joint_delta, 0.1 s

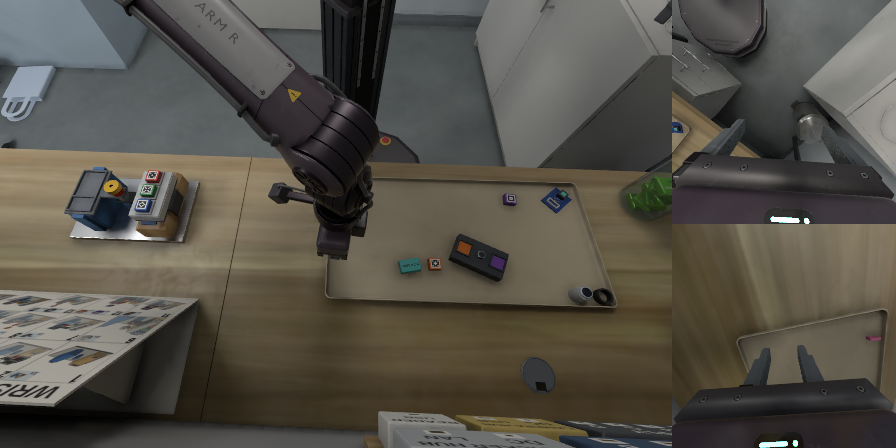R joints 76 84 -106 105 -61 -9 66, 353 -426 830, 0 0 -100, -69 72 0, 38. L joints -30 116 11 108 -63 15 121, 411 422 975, 0 0 -100, 0 100 0, 110. Torso joints 769. Base. Camera 512 -553 1353, -33 26 -91, 61 79 0

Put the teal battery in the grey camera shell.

R536454461480508504438500 L498500500499501500500500
